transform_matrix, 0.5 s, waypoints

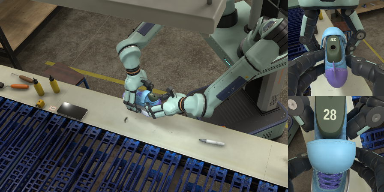R 685 220 127, -1 21 -98, 89 46 8, 61, tips 0 -48 176, 15 33 178, -15 38 178. L 640 273 165, 44 -73 -52, -87 -49 -4, 34, tips 0 28 175, 15 -28 177, -15 -29 177. Camera 917 1182 1302, -17 -64 -75, -93 36 -10
right matrix: -0.464 0.885 -0.015 0.685 0.865 0.457 0.205 0.220 0.189 0.082 -0.979 0.127; gripper: 0.061; thumb: 0.000 -0.048 0.176; index: 0.015 0.033 0.178; middle: -0.015 0.038 0.178
left matrix: 0.224 -0.870 0.440 0.640 -0.471 -0.492 -0.732 0.273 0.853 -0.043 -0.520 0.165; gripper: 0.034; thumb: 0.000 0.028 0.175; index: 0.015 -0.028 0.177; middle: -0.015 -0.029 0.177

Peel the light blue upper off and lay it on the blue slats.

right matrix: -0.465 0.885 -0.015 0.684 0.865 0.458 0.204 0.221 0.188 0.082 -0.979 0.127; gripper: 0.047; thumb: 0.000 -0.022 0.171; index: 0.015 0.014 0.173; middle: -0.015 0.021 0.174
left matrix: 0.177 -0.884 0.433 0.604 -0.411 -0.467 -0.783 0.343 0.894 -0.039 -0.446 0.176; gripper: 0.020; thumb: 0.000 0.009 0.168; index: 0.015 -0.013 0.173; middle: -0.015 -0.014 0.172
